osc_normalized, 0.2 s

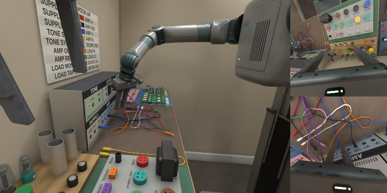R 654 -177 75, 25 -19 -95, 63 78 0, 26. L 616 385 314, 3 -33 -94, 9 94 -33, 128. Base. Camera 463 610 367, 6 -96 -28, -100 -8 3

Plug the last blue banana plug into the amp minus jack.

[0.040, -0.029, -0.138, 0.000, 0.000, 0.000, 0.59, 0.000, 0.000, 0.000, 0.000, 0.000, 0.000, -1.00, 0.000, 0.000, 0.000]
